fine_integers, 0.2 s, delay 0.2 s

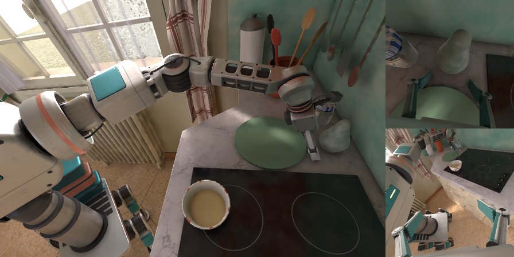R 435 -61 285, -15 74 -66, 99 11 -10, 144. L 514 912 10, 33 26 -91, 62 -78 0, 106. Camera 636 416 556, -63 30 -71, 58 80 -17
43522,-6076,28473,-16285,-17303,-6262,14386,51370,91151,975,-27723,-9684,-6116,10642

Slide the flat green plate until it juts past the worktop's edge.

43598,-5966,28451,-16290,-17304,-6246,14393,49377,89572,687,-27772,-9703,-6016,10599
